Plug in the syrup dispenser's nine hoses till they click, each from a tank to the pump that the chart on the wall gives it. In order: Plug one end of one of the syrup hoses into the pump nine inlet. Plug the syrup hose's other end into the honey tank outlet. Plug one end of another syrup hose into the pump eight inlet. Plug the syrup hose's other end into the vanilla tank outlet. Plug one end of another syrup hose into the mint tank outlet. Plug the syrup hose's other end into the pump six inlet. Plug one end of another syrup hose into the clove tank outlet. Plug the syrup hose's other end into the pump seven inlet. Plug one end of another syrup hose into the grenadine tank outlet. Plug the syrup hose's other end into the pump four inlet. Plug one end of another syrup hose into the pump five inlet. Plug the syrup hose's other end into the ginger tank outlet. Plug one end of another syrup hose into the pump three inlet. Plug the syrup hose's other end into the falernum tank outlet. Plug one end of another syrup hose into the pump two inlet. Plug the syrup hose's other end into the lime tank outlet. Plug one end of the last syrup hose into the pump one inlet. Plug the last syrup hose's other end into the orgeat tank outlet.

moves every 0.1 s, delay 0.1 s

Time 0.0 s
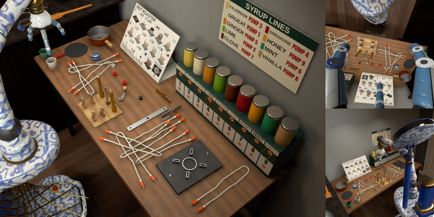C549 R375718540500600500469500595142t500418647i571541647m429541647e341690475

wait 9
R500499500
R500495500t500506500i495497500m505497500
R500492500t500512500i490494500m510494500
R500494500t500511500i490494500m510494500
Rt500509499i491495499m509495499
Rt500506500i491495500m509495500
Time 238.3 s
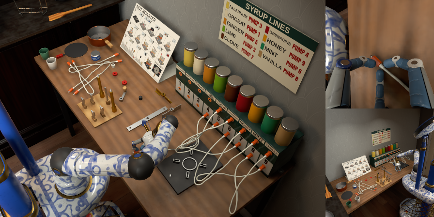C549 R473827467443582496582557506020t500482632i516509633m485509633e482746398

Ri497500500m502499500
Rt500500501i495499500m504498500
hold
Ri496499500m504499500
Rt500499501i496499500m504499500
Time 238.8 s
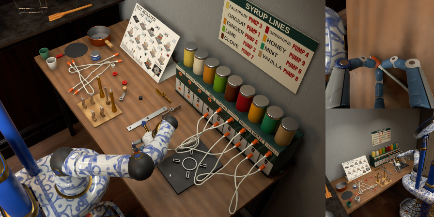C549 R473827467443582496582557506015t500481632i512506632m488506632e482747398

Ri496499500m504499500
Ri496499500m500501500
Rt500501500i499501499m502501499
Rt500503499i496499497m505499497
Rt500504499i495499497
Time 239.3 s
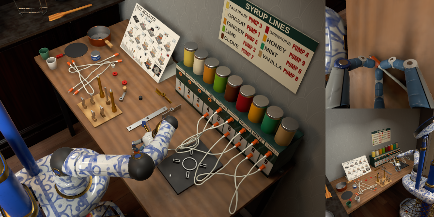C549 R473827467443582496582557506012t500480631i510504632m489505632e482747398

R499502500
R499500500
R499496500
R499492500
R499490500i495498497m506498497
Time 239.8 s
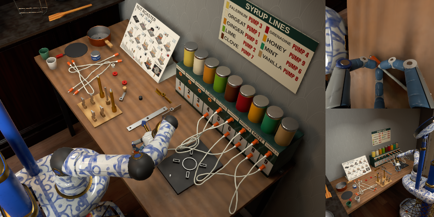C549 R473826467443582496582557506009t500484630i509504632m490505632e482746398

R500490500t500501500
R500491500
R500494500
Rt500501500
R500500500
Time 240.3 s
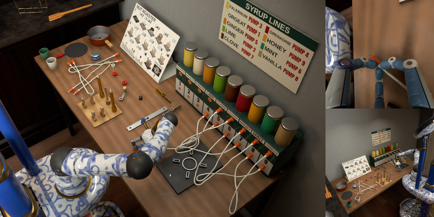C549 R473822467443582496582557506009t500484630i510504632m490504632e481744398

hold
R500499501500501500500t500502500i493497496m508497496
R502493507500508500500t500506498i488495492m512495492
R504486515500515500500t500506497i487494491m513494491
R505479522500522500500t500507497i486494490m514494490
R506474528500528500500t500506497i485493489m515493489e494494490
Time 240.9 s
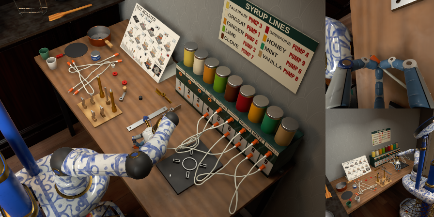C549 R474819470443582503582557496007t500487630i510504633m491504633e480742397

R507472530500531500500t500504499i484494489m516494489e496503485
R508473529500532500500t500504499i483494488m517494488e496503485
R510477528501532500500t500505498i482494487m518494487e496501488
R513480526501531500500t500506497i481494485m519493485e496500489
R516481525501532500500t500507496i480493484e493492493
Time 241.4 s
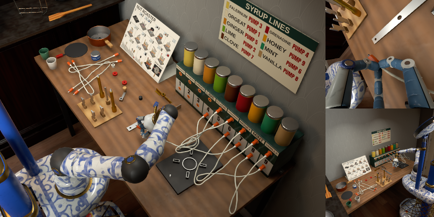C549 R478805487453582532567557453002t500491629i509501633m491501634e478741392

R517483523501531500500m520492483e490483497
R518484523501532500500t500508496i479492483m521492483e491484499
R520485522500532499500i478492481m522492481e490479504
R522486521500531499500t500509495e486470510
R523486520501531499500t500509494i477491479m523491479
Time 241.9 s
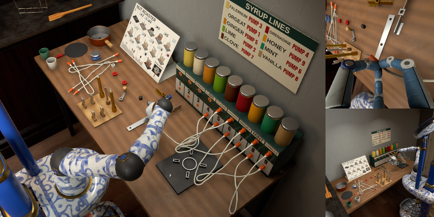C549 R490795502483582554524557421001t500492629i509501634m491501634e472729393

R526487519501532499500
R529488517500532499500t500509494m523490479
R531488517500530499500
R532487517500528499500
R528489514500527499500
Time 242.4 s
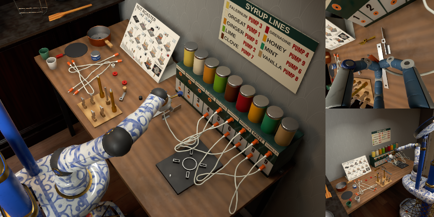C549 R504789511512582556481557420001t500492629i509501634m491501634e464715405

R525491512500527498500
R527495511500523498500
R532500512499519499500
R538504513499519499500
R538505514500519498500
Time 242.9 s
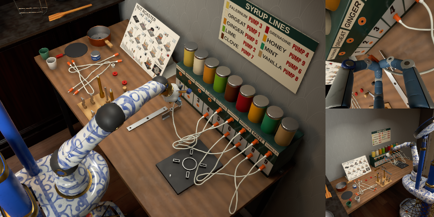C549 R521786518534582545448557436001t500492629i509501634m491501634e459708425

R531504512500516497500
R523503509500512498500
R512501505500507498500
R504500501
hold
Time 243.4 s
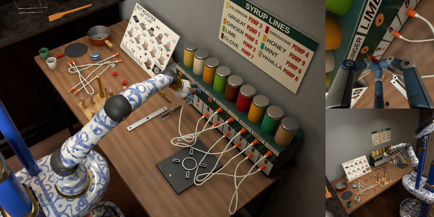C549 R536788524546582535435558451001t500492629i509501634m491501634e462714438

hold
hold
hold
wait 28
R504499502499503502500
R507498503498505504500
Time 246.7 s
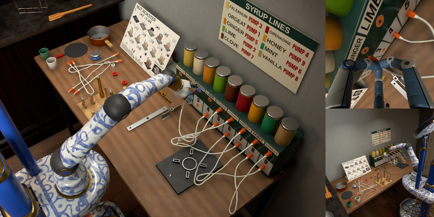C549 R536788524547581535435558451001t500492629i509501634m491501634e461713438

R507499504498503503500
R506499504
R506500504
R506500505
R507500505
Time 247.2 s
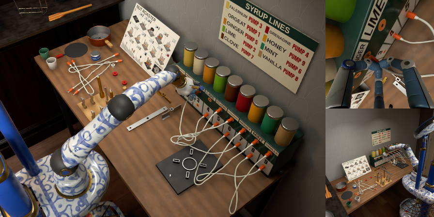C549 R539788525545584531431554453001t500492629i509501634m491502634e465718442

R508501505
R510500506
R511500506t500508495i476489479
R508502505m523488479
R506501503
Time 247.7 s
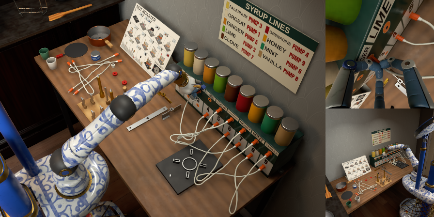C549 R541788527544584531431554452001t500494628i509503634m492504634e466720444

R501501500
R496501497
R496501497t500508494m524488478
Ri476489478m524489478
Rt500510493
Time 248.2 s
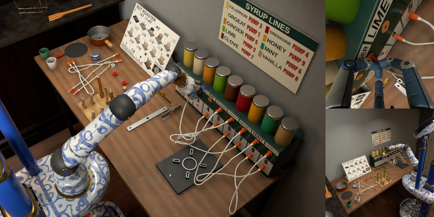C549 R540788527545584531431555453001t500492630i509501635m492502635e465718443

hold
hold
R498499498t500505496i483493484m517493484
Rt500497500i496501493m504501493
Rt500491502i506507497m494507497
Rt500491503i508508498m492508498
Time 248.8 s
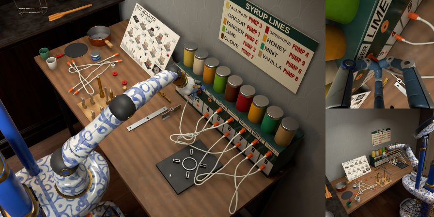C549 R540788526545584531431555453003t500490629i510501633m491502633e465718442

Rt500493503i508509500m492507500
Ri504504501m496503501
Ri500501501
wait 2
R499500499
R498500498
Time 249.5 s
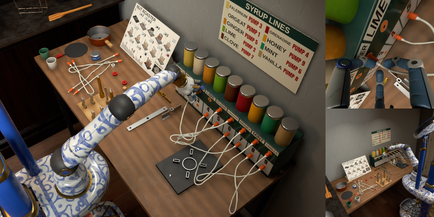C549 R540788526545584531431555453021t500482633i516509633m484509632e465718442

R497499498
R496492497
R494486496
R492485495498497500500
R491488496495494500500
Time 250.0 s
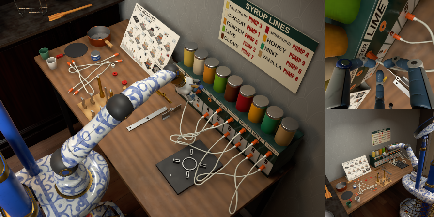C549 R538785524545584531431555453021t500482633i515509633m484509633e463715440

R487495498491487499500
R480503500487480499500
R474508501485476499500e498498502
R470510502484475500500
R468509503485474500500
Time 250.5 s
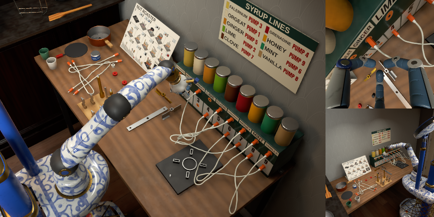C549 R526784524538589526454542422021t500482633i515509633m484509632e461713439

R466509503486473501500
R469508503487474502500
R474508503488476502500
R481507503490480501500
R487504503493486501500
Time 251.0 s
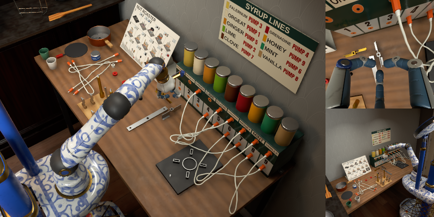C549 R511789525527594519494521402021t500482633i515509633m484509632e461714440

R493502502497493501500
hold
hold
hold
B500502500
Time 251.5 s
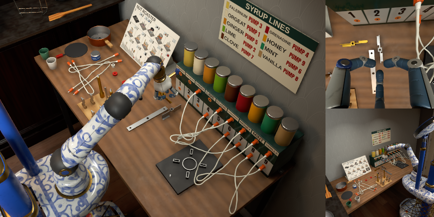C549 R507790525524596516507515401021t500482633i515509633m484509632e462715441

B500509500
B500518500
B500527500
B499535499
B499541499
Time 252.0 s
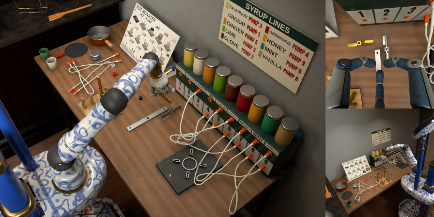C549 R502790533524596516507515401021t500482633i515509633m484509632e458715447

B500545500
B500549500
B499550499
B499549499
B500545500
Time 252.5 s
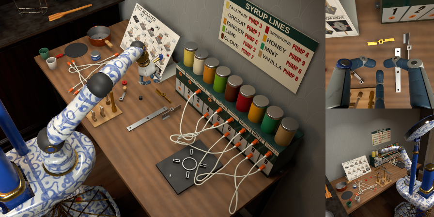C549 R486790553524596516507515401021t500482633i515509633m484509632e442715467

B500541500
B499534500
B499526499
B500516499
B500507500
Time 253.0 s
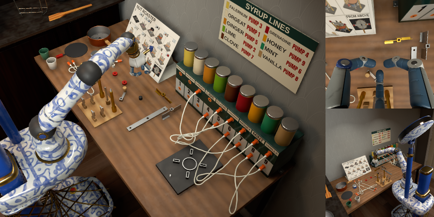C549 R475790568524596516506515401021t500482633i515509633m484509632e430715483

hold
hold
hold
R490502501
R478504502
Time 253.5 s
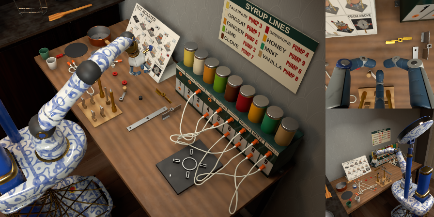C549 R473791569524596516506515401021t500482633i515509633m484509632e428714485

R465505506
R457506511500499500500
R451506514498495501500
R449506515495490502500
R448506516494485502500
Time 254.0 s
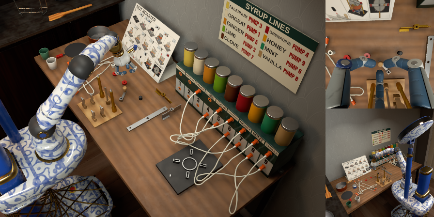C549 R452794574523596515512513402021t500482633i515509633m484509633e423710487

R447506515494482502500
R447508512493481503500
R447510509493480503500
R449513504493479504500
R449515498494478504500
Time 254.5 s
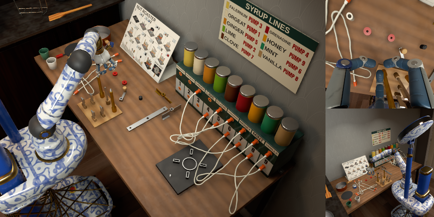C549 R420799580514599509549501413021t500482633i515509633m484509633e419712498

R450518490494477504500
R453521484494477505500
R458523480495477506500
R464524478495477506500
R474522482496482505500
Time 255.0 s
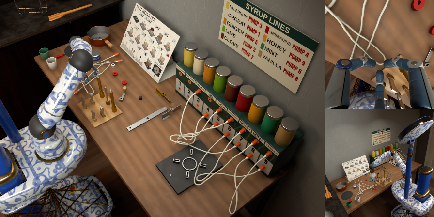C549 R397810572504600503579498439020t500482633i515509633m484509632e419714500

R484519488497488504500
R493511494499494502500
R498503498
hold
hold
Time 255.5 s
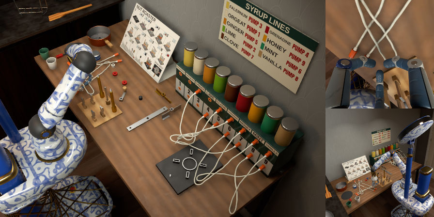C549 R390816568500600500588500452020t500482633i515509633m484509633e422717502

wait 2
R503509499
R505518498
R505521498
R504520498
R503518499
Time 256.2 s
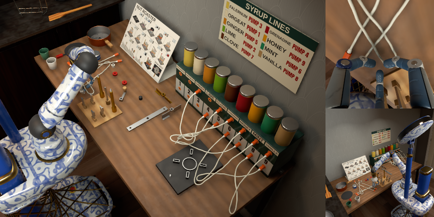C549 R392823567500600500588500452020t500482633i515509633m484509633e424719504

R501515499
R501508500
hold
R500501500
Rt500503500i498498500m502499500
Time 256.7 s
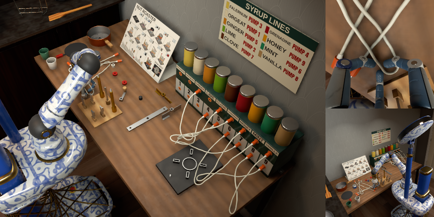C549 R393829567500600500588500452020t500482633i515509633m484509633e425722506

Rt500505500i496497500m504498500
Rt500505500i496497500
Rt500505500i495497500m504497500
Rt500505500i495498500m504497500
Rt500505500i495497500m505497500
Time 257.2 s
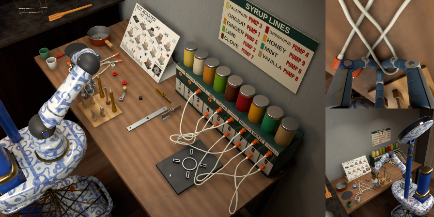C549 R392829567500600501588501452012t500486633i512507633m487508633e425722506

Rt500500499i495497499m505497499
Ri499499499m506497499
Rm506497499
Rt500501499i497499498m502500498
Rt500504498i494498496m504498496
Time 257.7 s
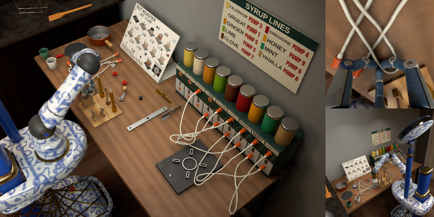C549 R393829567500600500588500452008t500487633i511505634m490505634e425722506

Rt500505498i492497496m505498496
Ri493497496
R500497500
R500493500
R500490500
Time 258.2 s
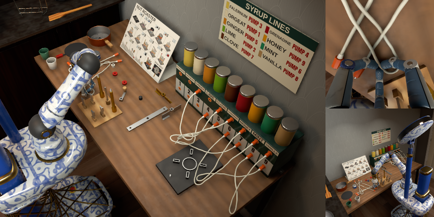C549 R393828567500600500588500452007t500488633i510505633m490505633e424722505

R500489500
R501486500
R500484500
R500482500
R500482500
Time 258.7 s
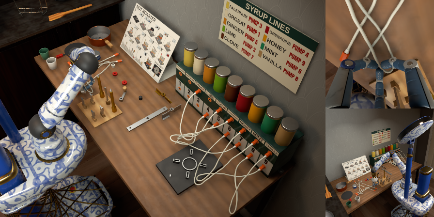C549 R393821567500600500588500452007t500488633i510506633m490505633e423718502

R500489499
R500497500
hold
hold
R497490504
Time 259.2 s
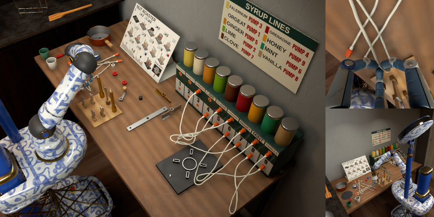C549 R393817567500600500588500452006t500488633i510505633m490505633e423717501

R495481508
R494476510
R493474512
R493473512
R493473512
